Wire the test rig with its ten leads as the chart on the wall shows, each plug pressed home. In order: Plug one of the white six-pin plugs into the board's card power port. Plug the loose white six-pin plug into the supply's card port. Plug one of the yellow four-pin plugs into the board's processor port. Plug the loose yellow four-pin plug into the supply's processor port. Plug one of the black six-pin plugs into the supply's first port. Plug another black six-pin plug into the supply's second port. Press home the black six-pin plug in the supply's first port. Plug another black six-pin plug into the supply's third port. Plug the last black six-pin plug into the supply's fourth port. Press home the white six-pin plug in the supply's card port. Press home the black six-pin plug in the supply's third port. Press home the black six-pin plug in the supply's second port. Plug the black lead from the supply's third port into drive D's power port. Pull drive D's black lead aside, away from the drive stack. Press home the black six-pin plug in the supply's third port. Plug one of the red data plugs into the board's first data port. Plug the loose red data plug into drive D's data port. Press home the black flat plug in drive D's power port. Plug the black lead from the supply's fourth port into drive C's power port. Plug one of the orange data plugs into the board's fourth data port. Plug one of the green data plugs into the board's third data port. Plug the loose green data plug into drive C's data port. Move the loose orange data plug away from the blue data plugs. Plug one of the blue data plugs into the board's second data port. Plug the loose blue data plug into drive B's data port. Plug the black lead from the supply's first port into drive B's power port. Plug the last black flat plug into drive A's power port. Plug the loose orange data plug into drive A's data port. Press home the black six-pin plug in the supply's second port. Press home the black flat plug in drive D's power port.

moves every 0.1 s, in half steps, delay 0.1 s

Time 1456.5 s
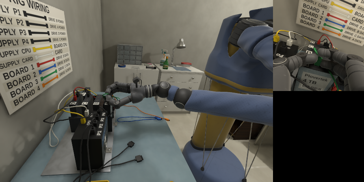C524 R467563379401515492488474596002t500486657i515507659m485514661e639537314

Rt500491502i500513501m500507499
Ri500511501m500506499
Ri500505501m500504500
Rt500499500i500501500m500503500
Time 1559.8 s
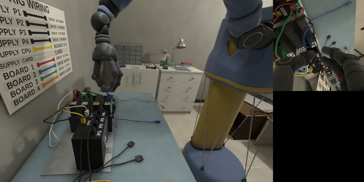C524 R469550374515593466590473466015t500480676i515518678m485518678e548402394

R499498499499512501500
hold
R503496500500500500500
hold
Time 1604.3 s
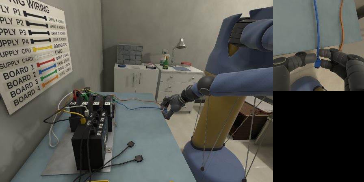C524 R549609428465580549514453587003t500485658i515507658m485514660e642499305

R497478506465508484500t500508496i500496498m500491496e350434526
R493478507465508484500t500508496i500495498m500490496e348446536
R490478507466506483500t500509496e342452550
R484476504466506483500e345456559
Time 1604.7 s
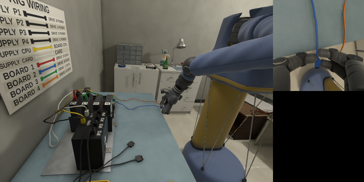C524 R548605428477593529515474595002t500485658i515505658m485514661e612484309

R480474505466506485500i500496498e349454569
R470460504468506487500e353432582
R459454504470506487500e373424579
R460458502479504490500e412438564
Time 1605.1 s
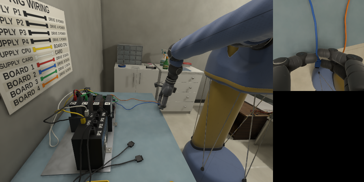C524 R543600428488599508518494598001t500486658i515505658m485514661e581473323

R479476501
R497492500496500499500
R503496500
hold
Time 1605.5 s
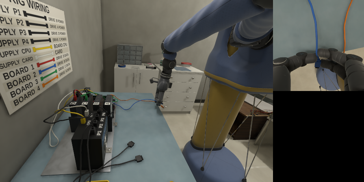C524 R539595428491600502519500598001t500486658i515505658m485514661e570464331

R497492503500498500500
R484462498500484503500
R472428494500470506500
R465412492500466508500
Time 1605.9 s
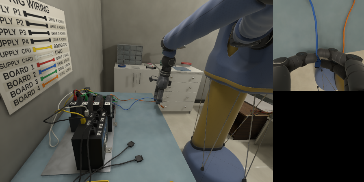C524 R536590427490599501511500599001t500486658i515505658m485514661e570462332

R458410491501466510500
R449414485500468514500
R442420481497472517500
R434428478497476520500
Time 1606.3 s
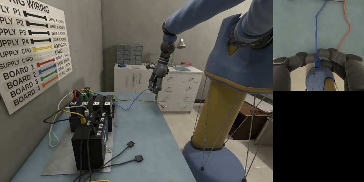C524 R526572424481598498486500599001t500486658i515505658m485514661e575452331

R427436474495480524500
R425442469495486527500
R424444468494490528500
R423446467493490530500
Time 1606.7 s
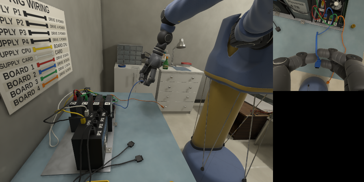C524 R510559417466594492474499596001t500486658i515504658m485514661e578445331

R421450468493490532500e507482502
R421456465491494534500e510458510
R423464461490498535500e513468504
R427474460490502538500e519510485
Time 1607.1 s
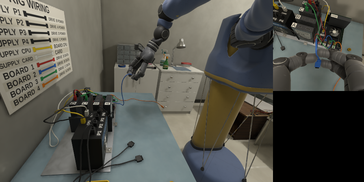C524 R492549409447583484468498595001t500486658i515504658m485514661e580438332

R431482461491506539500e527548465
R435490460491508539500
R441496460492510538500
R450502465492512535500
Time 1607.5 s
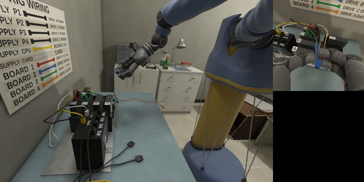C524 R476546400426565482473496596001t500486658i515504658m485514661e586443327

R454502467494510534500e576634434
R459502470494510531500e577626444
R462502473497510528500
R464502474497510528500e570628463
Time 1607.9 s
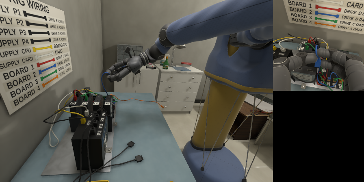C524 R465546393413547486481495598001t500486658i515504658m485514661e599466315

R464508471497510528500
R464516466498510527500
R467520463500508525500e530590493
R478530463500506520500
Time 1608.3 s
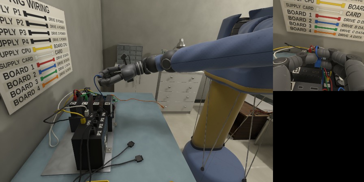C524 R456549387405531490488493599001t500486658i515504658m485514661e610486310

R489540466498504513500
R496544470
R499540476
R502524487
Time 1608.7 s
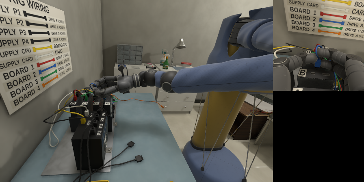C524 R453557379403524492490493599001t500486658i515504658m485514661e614499309

R503506497
hold
hold
hold
hold
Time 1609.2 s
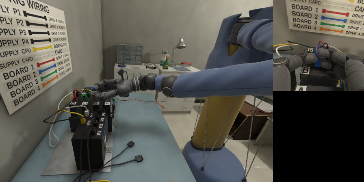C524 R453560378403524493491493599000t500486658i515504658m485514661e615502309

R506502503e496500501
R507506504503500500500
R506502503
hold
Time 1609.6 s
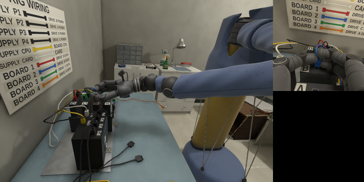C524 R454561378403524493491492599000t500486658i515504658m485514661e615502309

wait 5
R503496503
hold
hold
R501498501501502499500t500509495i500496498m500488495
R501500501501504499500m500488494
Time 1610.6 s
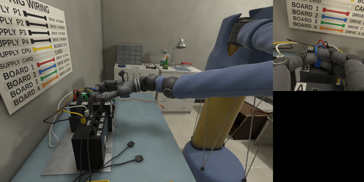C524 R454561378403524493491492599000t500486658i515504658m485514661e615502309

R503502500t500510495
R503502500
R503502503
R501502504
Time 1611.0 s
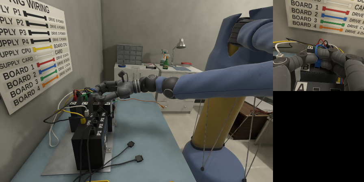C524 R454562378403524495492491599000t500487658i515504658m485514661e616502309

R500504503
R501504501
R501504501
R501504501500500500500
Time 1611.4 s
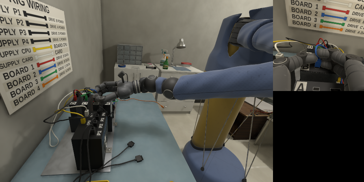C524 R454562378403524495492491599000t500487658i515504658m485514661e616502309

hold
hold
hold
R501504501
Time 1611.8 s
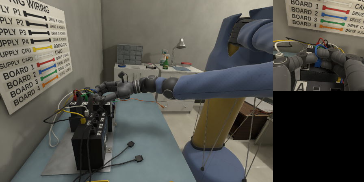C524 R454562378403525495492491599000t500487658i515504658m485514661e616502309

hold
R503504503
hold
R501506501
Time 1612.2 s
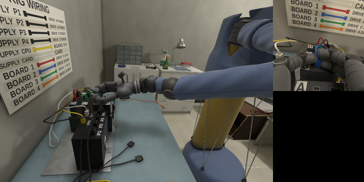C524 R454563378403525495492491599000t500487658i515504658m485514661e616503309

hold
hold
hold
hold
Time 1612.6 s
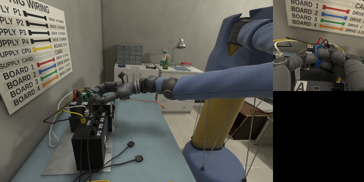C524 R454563378403525495492491599000t500487658i515504658m485514661e616503309

R503506500
hold
R503506503
hold
R501506501
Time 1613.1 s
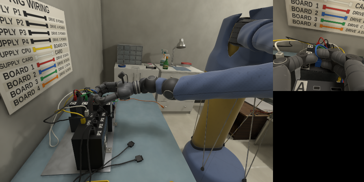C524 R454563378403525495492490599000t500487658i515504658m485515661e616503309

hold
hold
R501508501504498501500t500511493i500494497m500485493
R501508501507496502500t500514491i500492495m500483491
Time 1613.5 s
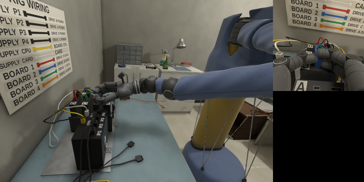C524 R454563378403525495492490599000t500487658i515504658m485515661e616503309

R503506500504502501500
R504504501501506501500e504500499
R503504503499502501500e496504501
R503506503499496501500e493516504
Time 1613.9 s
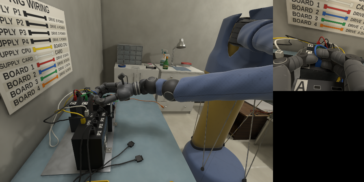C524 R454564378403524497493487599000t500487657i515502657m485514661e617504309

hold
R503506503500500500500
R503506503500502500500
hold
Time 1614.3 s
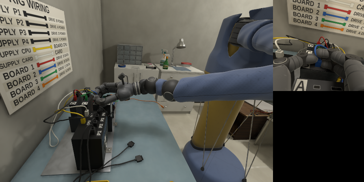C524 R454564378403524495492487599000t500487657i515502657m485515661e617504309

hold
R501506501499498499500
hold
R501508501499502499500
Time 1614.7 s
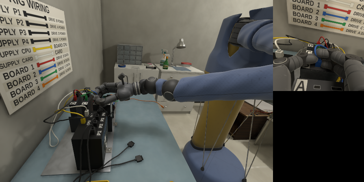C524 R454564378403525495492487599000t500488657i515502657m485515661e616504309

R503508503499506499500
R503508503500500500500
R503508503500494500500
hold
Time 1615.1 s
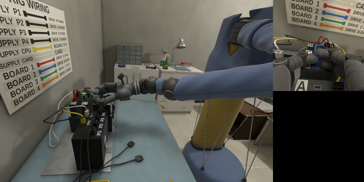C524 R454564378403526496493487599000t500488657i515502657m485515661e616503309

R501510504499502501500
hold
hold
R501510501499498499500
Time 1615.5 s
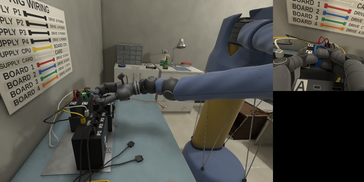C524 R454564378403525495492487599000t500488657i515502657m485515661e616504309

hold
R503510503500502500500
R503510503500506500500
R503510503500502500500
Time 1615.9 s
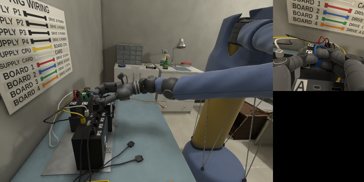C524 R454564378404526495492487599000t500488657i515502657m485515661e616503309

R503510503500496500500
hold
R503512503499500501500
hold
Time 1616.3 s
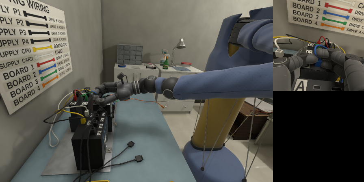C524 R454564378404527495491486599000t500488657i515502657m485515661e616503309

hold
R503506503
R503502503t500508495i500500499m500488494
R501502504t500498499i500510501m500498497e496502501
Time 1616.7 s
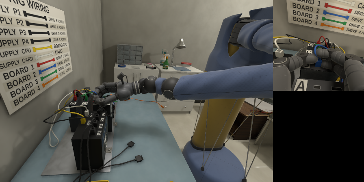C524 R454564378404527496492486599000t500488657i515502657m485515661e616503309

R501500504t500491502i500518503m500505499
R501498504t500490502i500518503m500506499
R504494504t500491502m500506499
R517488503t500497500i500504500m500505500
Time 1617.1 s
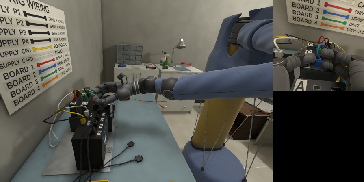C524 R454564378404527495492487599015t500480658i515517660m485518660e616503309

R528486503m500502500
R537480503i500499500m500500501
R544470505e530476490
R549452505m500499500e531458489
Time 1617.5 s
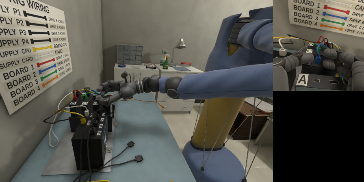C524 R459562378404526495492487599022t500477658i515521660m485522660e620502308

R549442505
R532460505
R511484503
hold
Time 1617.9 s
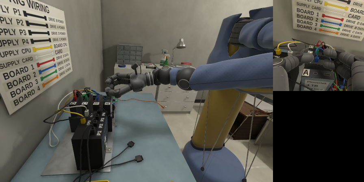C524 R468552379404526495492487599022t500477658i515521660m485521660e628493306

hold
hold
hold
R504496501
